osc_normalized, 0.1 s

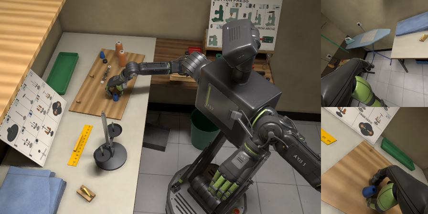R 257 -595 55, -1 -1 -100, 67 -74 0, 38, tips 15 20 124, 24 73 125, 6 73 125, -10 40 66, -22 39 59. L 341 257 448, 0 -1 -100, -100 0 0, 96, tips 15 12 123, 21 -106 124, 4 -106 125, -13 -107 122, -28 -104 102. Base. Camera 793 489 1311, -41 -52 -75, -80 60 2

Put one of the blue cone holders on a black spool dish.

[-0.001, 0.001, -0.007, 0.000, 0.000, 0.000, 0.20, 0.000, 0.000, 0.000, 0.000, 0.000, 0.000, 0.000, 0.000, 0.000, 0.000, 0.000, 0.000, 0.000, 0.000, 0.000, 0.000, 0.000, 0.000, 0.000, 0.000, 0.000, -1.00, 0.000, 0.000, 0.000, 0.000, 0.000, 0.000, 0.000, 0.000, 0.000, 0.000, 0.000, 0.000, 0.000, 0.000, 0.000, 0.000, 0.000, 0.000]
